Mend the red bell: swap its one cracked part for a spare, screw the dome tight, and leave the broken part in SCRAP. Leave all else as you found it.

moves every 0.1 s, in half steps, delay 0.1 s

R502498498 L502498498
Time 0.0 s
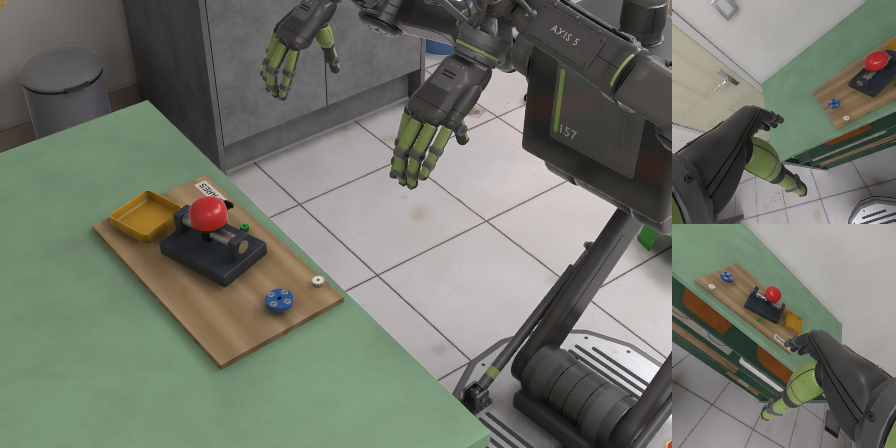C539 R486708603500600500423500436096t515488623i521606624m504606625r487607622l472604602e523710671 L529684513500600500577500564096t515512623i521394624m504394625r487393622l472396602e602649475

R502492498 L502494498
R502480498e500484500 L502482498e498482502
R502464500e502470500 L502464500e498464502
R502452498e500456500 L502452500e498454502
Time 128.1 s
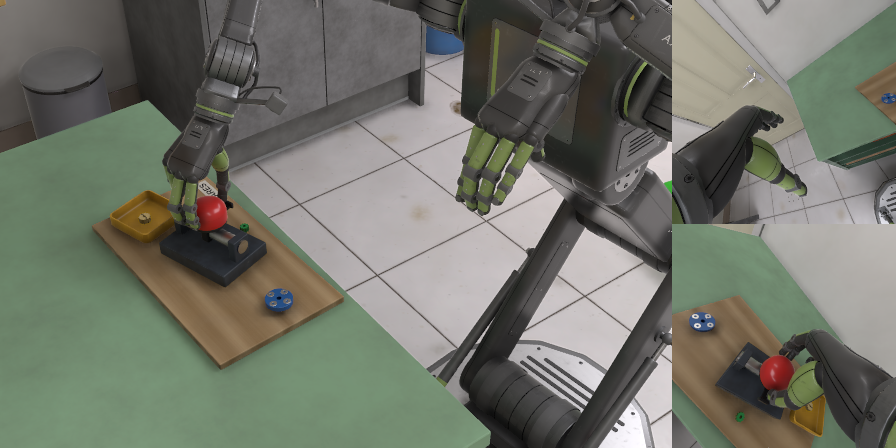C539 R448726542501600500443501418056t515511624i524583626m506582625r490540566l478539560e473659636 L545662472500600500577500564096t515512623i521394624m504394625r487393622l472396602e623642447

R502498500500508500500t500499500i500495500m500495500
R502498500500516500500t500503500i500499500m500499500
R504500501500542500500t501513498i499495499m500495498r500500498l500500498
R504500503500572500500t502524496i499491498m500490497r500500497l501500497e486504465
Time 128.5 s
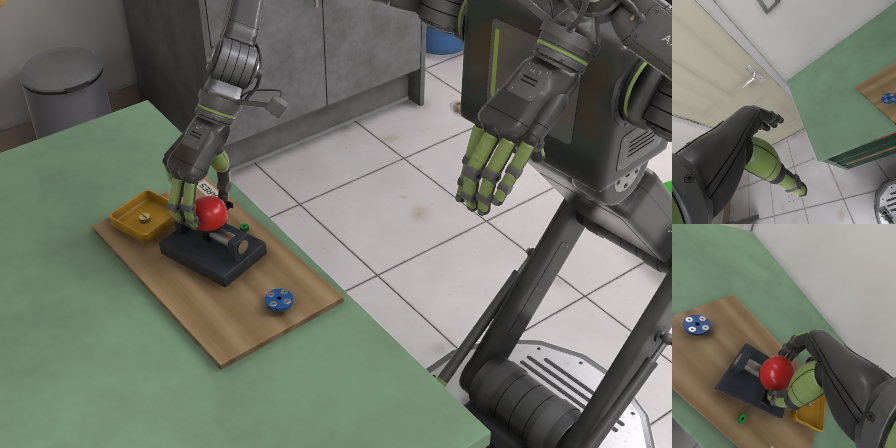C539 R448726542501600500435501424054t515511624i524581626m506580626r490540566l478539560e473659636 L545662472500600500577500564096t515512623i521394624m504394625r487393622l472396602e623642447

R502498500500592500500t502527495i498488498m500488497
R500496498500600502500t502526495i498485498m500486497r500500497l501501497
R500496498500602502500t502526495r500500497
R500496500500602500500l501500498
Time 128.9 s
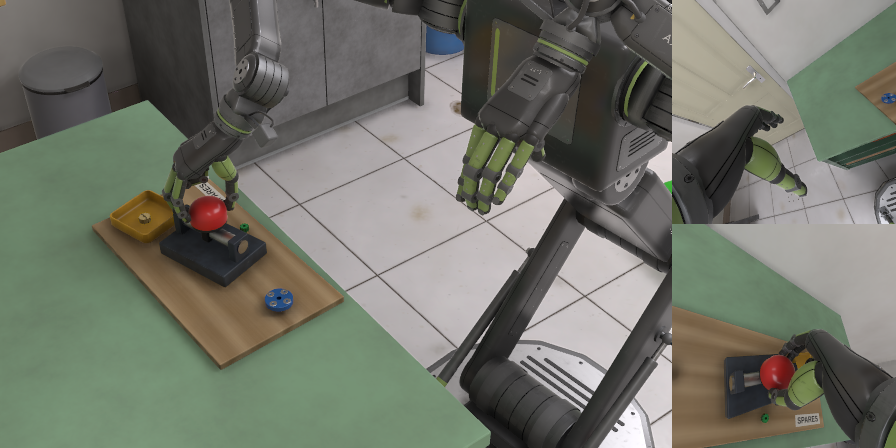C539 R448726542501600500402501481051t514513624i524580625m506579625r490540562l479540556e469659625 L545662472500600500577500564096t515512623i521394624m504394625r487393622l472396602e622642447

R500496500500602500500t503527495r500500497l500500498e491482399
R500496500502602500500
R500494500502602500500i499488498r500501497l500500498
R500496500500602500500e504500417
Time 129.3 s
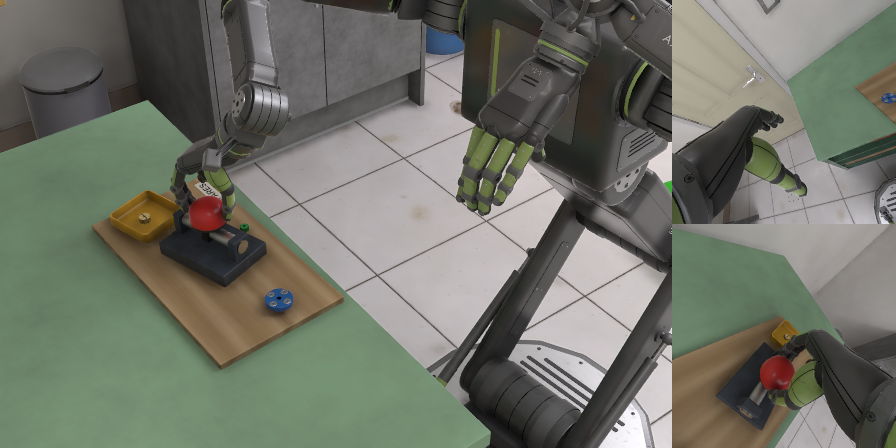C539 R448726542501600500415500553051t514513624i523579625m506578625r490540559l479540554e467656605 L545662472500600500577500564096t515512623i521394624m504394625r487393622l472396602e622642447

R500496500500602500500t504528494r500501498l500501498e511484423
R500494500500602500500e514484431
R500494500500604500500e512498443
R500494500498604502500m499487497r499501499l500501499
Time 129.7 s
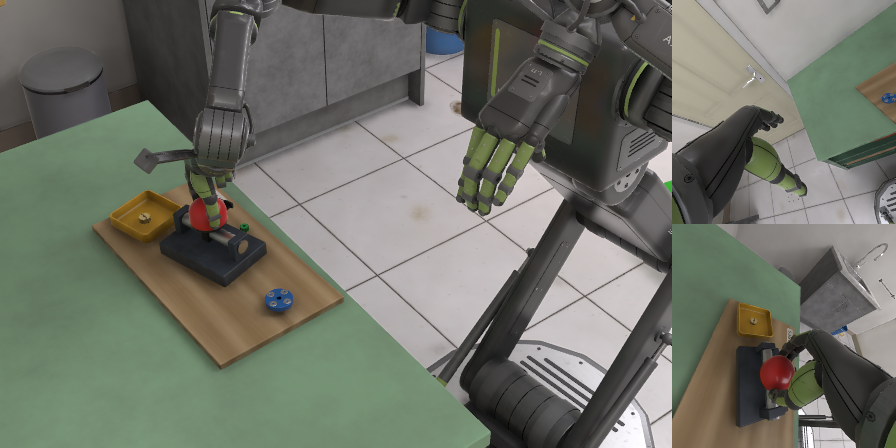C539 R448727542501600501475500597051t514514624i524579625m506579625r490541557l478541552e469655589 L545662471500600500577500564096t515512623i521394624m504394625r487393622l472396602e623642447

R498494500498602502500
R498494502498602500500
R498494502498604500500e499522494
R500494502498602500500
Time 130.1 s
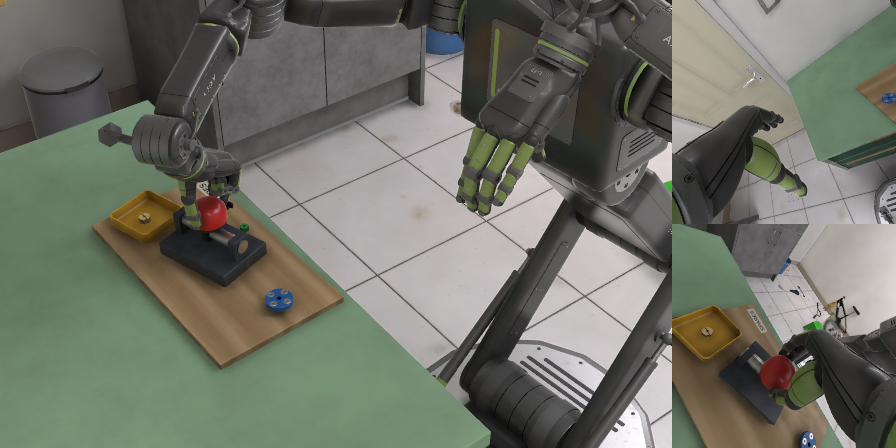C539 R448727542500600501548499588051t514514624i524580625m505579625r490542556l478541551e469660583 L545662471500600500577500564096t515512623i521394624m504394625r487393622l472396602e623642447

R500494502498602500500
R498494502496604499500
R498494502496602499500
R500494502498602500500e490496569
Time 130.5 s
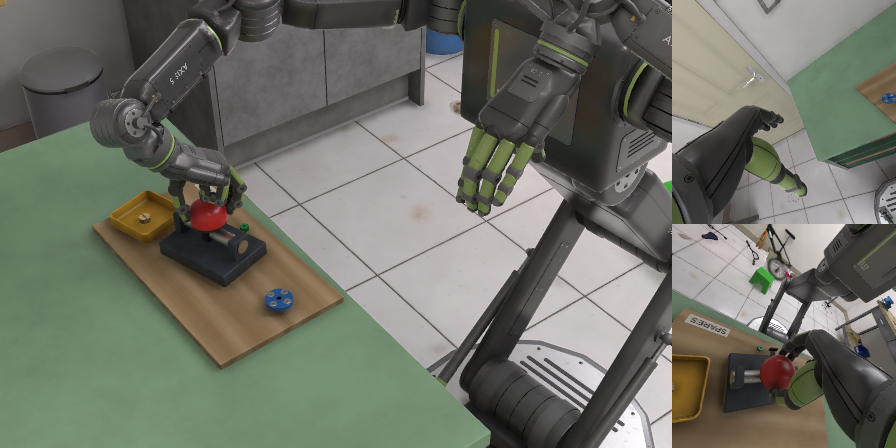C539 R448727542500600501595499531051t515514624i524580625m505579625r490542556l478541551e467663588 L545662471500600500577500564096t515512623i521394624m504394625r487393622l472396602e623642447

R500494502498584500500
R500494502498560500500
R500494502498540502500
R500494500498528502500t506526495i499486498m500486496r500501499
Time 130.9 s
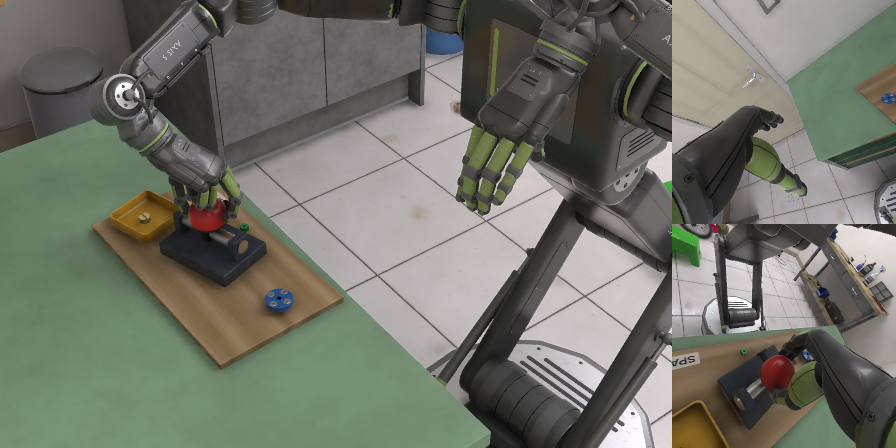C539 R448727542501600501598500478051t513514624i524580625m506579625r490542556l478541551e466663600 L545662472500600500577500564096t515512623i521394624m504394625r487393622l472396602e623642447

R500494500496516499500
hold
hold
R500494502500514502500t507531493i497484498m500483495
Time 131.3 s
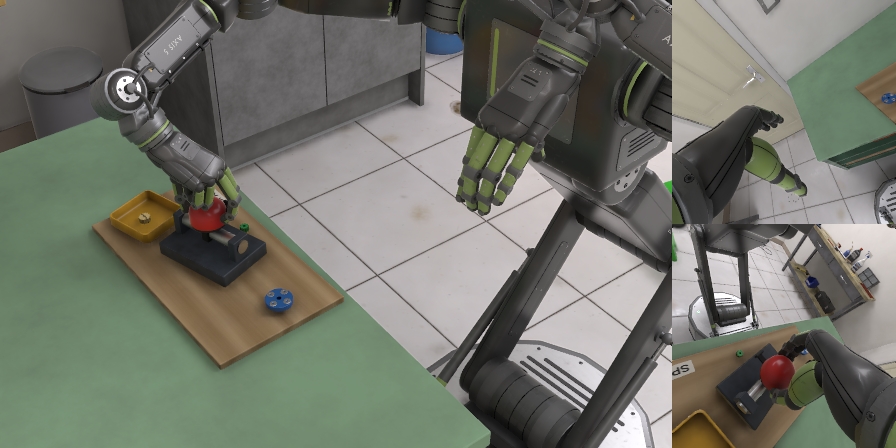C539 R448727542501600500595499469051t513514624i525580625m506579625r490543556l478542551e466663604 L545662472500600500577500564096t515512623i521394624m504394625r487393622l472396602e623642447

R500494502500524502500t508534491i497482497m500482494
Rt508535491
R500494500498508500500m499481494
Rt511535491
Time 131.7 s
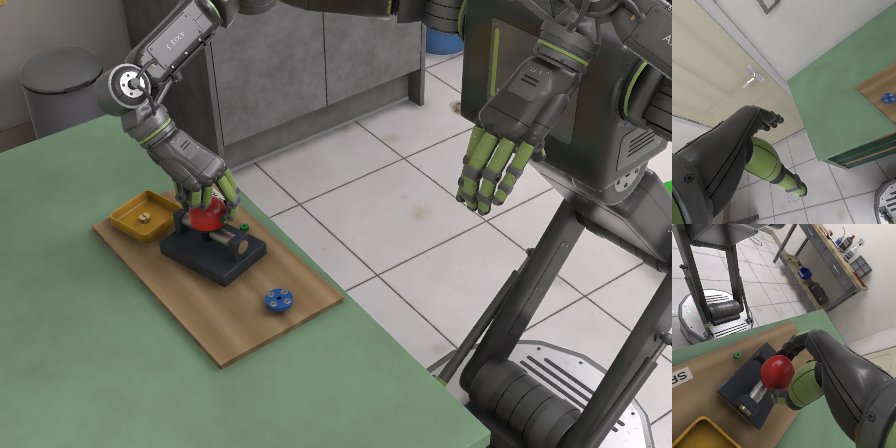C539 R448727542500600500592500460050t511515624i524579625m507580625r490543556l478542551e466662607 L545662472500600500577500564096t515512623i521394624m504394625r487393622l472396602e623642447

R500494500
R500494500500500500500t509527494i498486498m499485496
R500494500500494502500t503509499i499495499m499495499
R500494500500488502500t500499500i500501500m500501500
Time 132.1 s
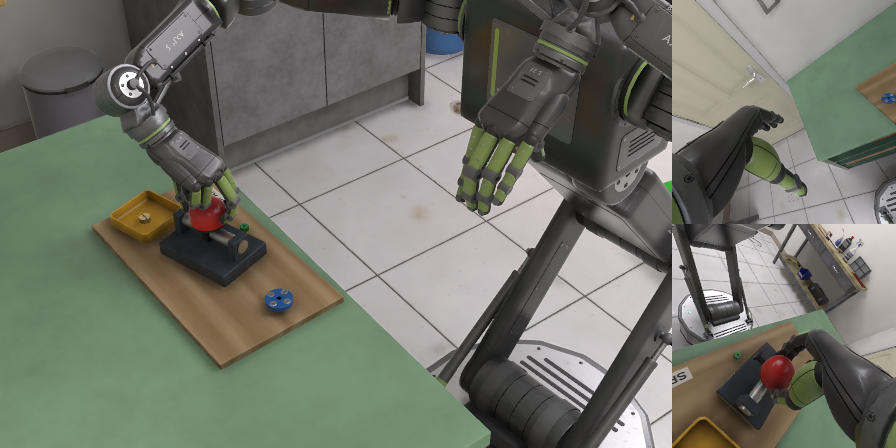C539 R448727542501600500592499461051t512514624i524580625m507580625r490543556l478542551e466663607 L545662472500600500577500564096t515512623i521394624m504394625r487393622l472396602e623642447

R500494502500490500500t499497500i500503500m500503500
Rt499495500i500504500m500505500
R502498502t501483500i499516500m500516500r500499504l500499504
R502496500t502477499i499522499m500524499r500499503l500499503
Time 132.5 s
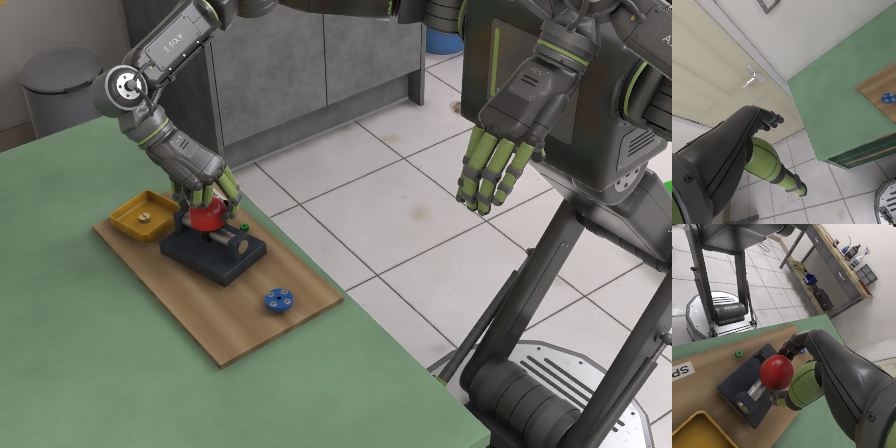C539 R448726542501600500594499467060t511510624i525584625m507585625r490543556l478541551e466663605 L545662472500600500577500564096t515512623i521394624m504394625r487393622l472396602e623642447

R502484500t503482499i499515500m500517500r500498507l501498506
R504464501r500499504l501499503
R503436507500496500500i500501500m499500500l500500503
R501416516500488500500t501500500r500500502l500500502
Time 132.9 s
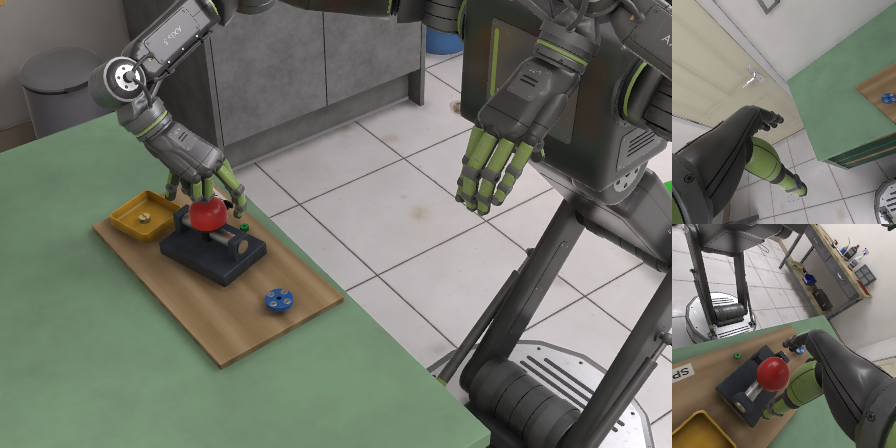C539 R448721542501600500594499467096t514489623i524603625m507605626r490541562l478539556e466661606 L545662472500600500577500564096t515512623i521394624m504394625r487393622l472396602e623642447

R500420536500472500500r500500502
R497436554500454500500r500500502
R494454568500442500500r500500502l501500501
R494470572502440500500l501500501
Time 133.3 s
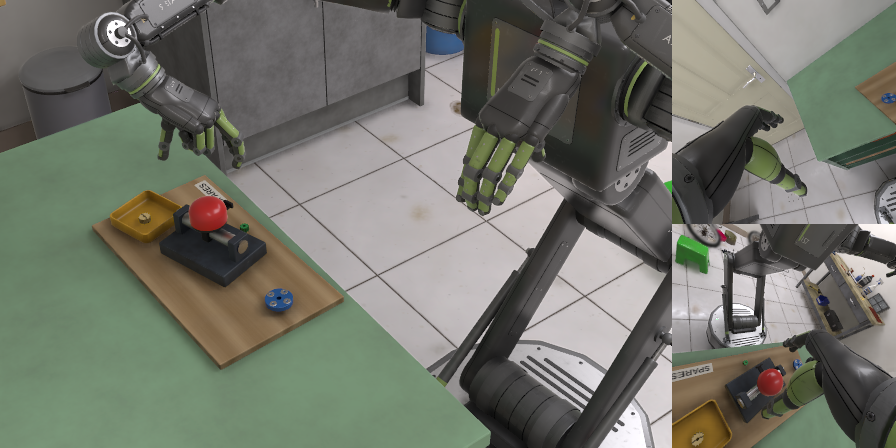C539 R447705551500600500600500491096t515490623i524604625m506604625r490541564l478539558e467655607 L545662472500600500577500564096t515512623i521394624m504394625r487393622l472396602e623642447

R495478574502438500500e510470514
R496484570500442500500e514448511
R497490554500456500500e515452507
R500494536502470500500e510470502
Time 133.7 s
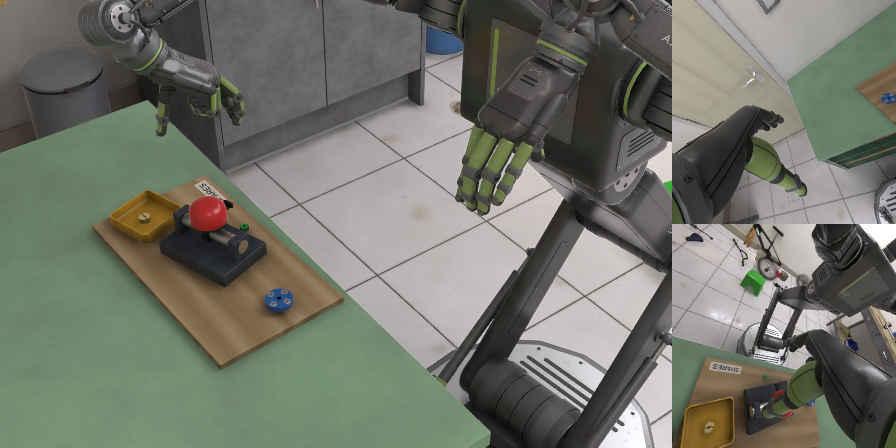C539 R445702566500600499594500534096t515490623i524604625m506604625r490541566l479539559e469649610 L545662472500600500577500564096t515512623i521394624m504394625r487393622l472396602e623642447

R501496516502484500500e505486497
hold
hold
hold
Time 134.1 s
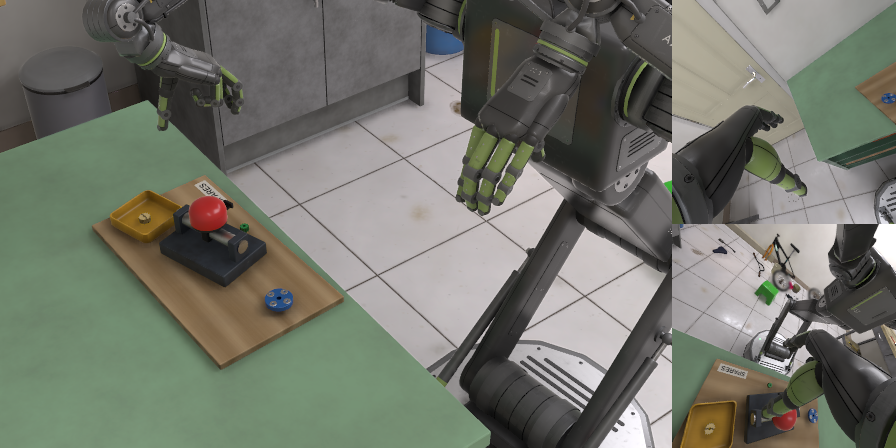C539 R445701569501600500590500543096t515490623i524604625m506604625r490541566l479539559e471644611 L545662472500600500577500564096t515512623i521394624m504394625r487393622l472396602e623642447

hold
hold
hold
hold
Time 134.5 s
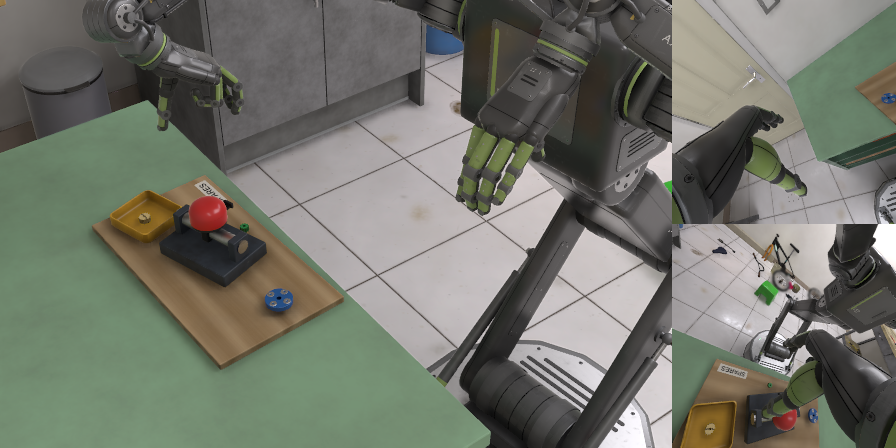C539 R445701569501600500590500543096t515490623i524604625m506604625r490541566l479539559e471644611 L545662472500600500577500564096t515512623i521394624m504394625r487393622l472396602e623642447

hold
hold
hold
hold
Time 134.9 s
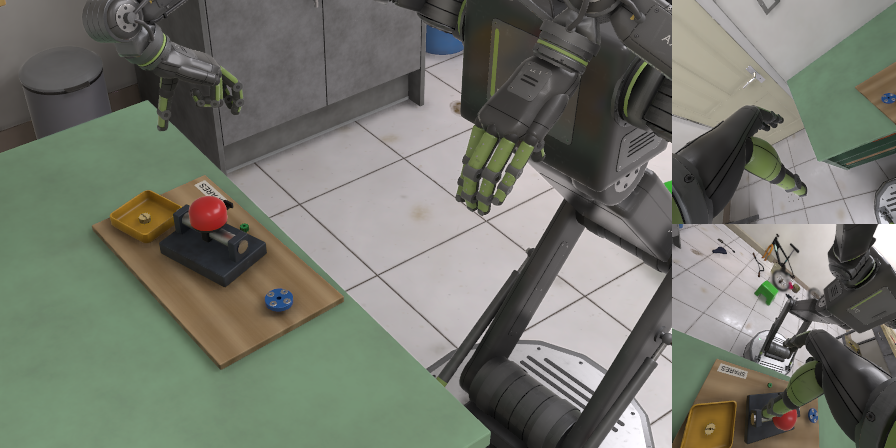C539 R445701569501600500590499543096t515490623i524604625m506604625r490541566l479539559e471644611 L545662472500600500577500564096t515512623i521394624m504394625r487393622l472396602e623642447

done
